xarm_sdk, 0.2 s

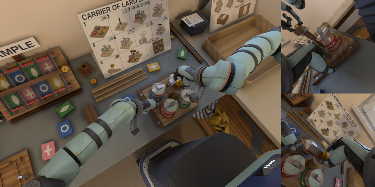R 395 -75 178, 0 0 -100, 100 -3 0, 16, tips 12 20 105, 12 59 105, 5 38 53. L 391 35 32, 1 -23 -97, -2 97 -23, 22, tips 13 -15 104, 13 -64 105, 6 -36 62. Base. Camera 255 210 656, 33 -25 -91, -51 -86 6
right.set_servo_cartesian([394.5, -74.8, 178.1, -179.9, 0.2, 88.1])
right.set_gripper_position(165)
right.move_thumb(12.4, 20.0, 104.6)
right.move_index(12.4, 58.6, 105.2)
right.move_middle(5.3, 37.8, 52.9)
left.set_servo_cartesian([390.8, 34.7, 31.7, -166.9, 0.3, -178.9])
left.set_gripper_position(234)
left.move_thumb(13.0, -15.3, 104.5)
left.move_index(12.9, -63.8, 105.3)
left.move_middle(5.6, -36.4, 61.8)
base.move(0.0, 0.0, 0.0)

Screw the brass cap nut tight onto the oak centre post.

right.set_servo_cartesian([395.3, -75.8, 177.7, -180.3, 0.1, 110.1])
right.set_gripper_position(209)
right.move_thumb(12.4, 17.0, 104.6)
right.move_index(12.4, 62.6, 105.2)
left.set_servo_cartesian([390.7, 35.0, 26.2, -167.8, 0.3, -179.0])
left.set_gripper_position(216)
left.move_thumb(13.1, -15.3, 104.5)
left.move_index(13.4, -61.3, 105.2)
left.move_middle(5.6, -36.4, 61.5)
